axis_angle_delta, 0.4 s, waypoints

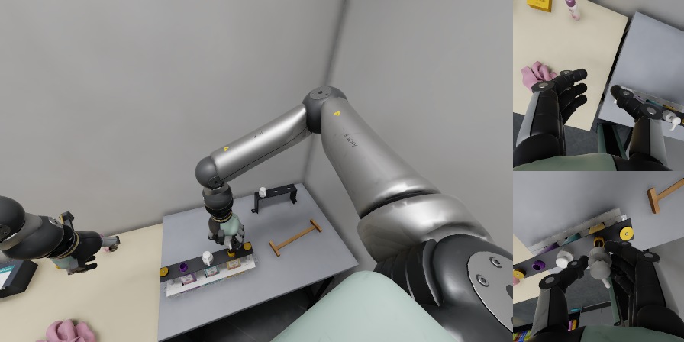R 457 -133 1055, -2 -2 -100, -51 -86 3, 29, tips 0 -22 145, 23 17 145, 0 25 147, -23 16 145. L 579 206 1117, 35 -2 -94, 1 -100 3, 35, tips 0 28 144, 23 -25 147, 0 -25 146, -23 -25 146. Base. Camera 129 -43 1660, 64 -39 -66, -52 -86 0

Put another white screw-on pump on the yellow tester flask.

right position: -0.1 0.0 -3.4; gripper: 1.4; thumb: 0.0 0.7 -0.2; index: 0.0 0.0 0.0; middle: 0.0 -1.1 -0.3; ring: 0.0 0.0 0.0
left position: 0.0 0.1 0.0; rotation: -0.02 -0.14 -0.99 0.5; gripper: 3.5; thumb: 0.0 0.0 0.0; index: 0.0 0.0 0.0; middle: 0.0 0.0 0.0; ring: 0.0 0.0 0.0
base: 0.0 0.0 0.0
